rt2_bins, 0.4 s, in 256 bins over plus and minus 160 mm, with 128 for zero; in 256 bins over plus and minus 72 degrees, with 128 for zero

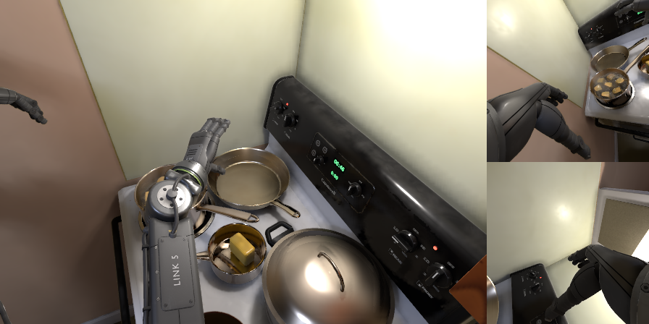R 534 -351 1254, 82 -18 -54, 57 36 74, 81, tips 13 -10 103, 18 89 104, 3 90 105, -11 90 102, -24 88 86. L 347 -23 1318, 0 0 -100, -100 0 0, 81, tips 13 10 103, 18 -89 104, 3 -90 105, -11 -90 102, -24 -88 86. Camera 116 -598 1646, 68 31 -67, 42 -91 0

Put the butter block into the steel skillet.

0 84 112 71 170 163 104 0 128 128 128 128 128 128 128 128 128 128 128 128 128 128 128 128 128 128 128 128 128 0 128 128 128 128 128 128 128 128 128 128 128 128 128 128 128
